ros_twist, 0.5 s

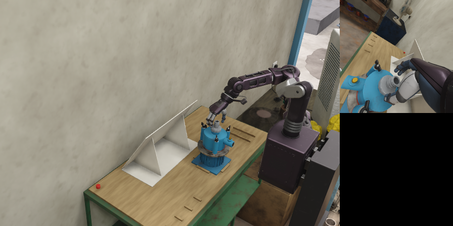R 424 -124 254, 0 -1 -100, 39 92 -1, 58, tips 12 4 104, 20 75 105, 5 75 105, -9 34 54, -18 33 48. Base. Camera -239 1192 1238, 49 -68 -54, -80 -60 5

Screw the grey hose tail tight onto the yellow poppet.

twist: {linear: {x: 0.000, y: 0.004, z: -0.017}, angular: {x: 0.03, y: 0.01, z: 1.67}}
gripper: {position: 0.058}
thumb: {thumb_x: 0.000, thumb_y: 0.000, thumb_z: 0.000}
index: {index_x: 0.000, index_y: 0.000, index_z: 0.000}
middle: {middle_x: 0.000, middle_y: 0.000, middle_z: 0.000}
ring: {ring_x: 0.000, ring_y: -0.002, ring_z: 0.003}
little: {little_x: -0.001, little_y: 0.000, little_z: 0.004}
cmd_vel: {linear: {x: 0.000, y: 0.000}, angular: {z: 0.000}}
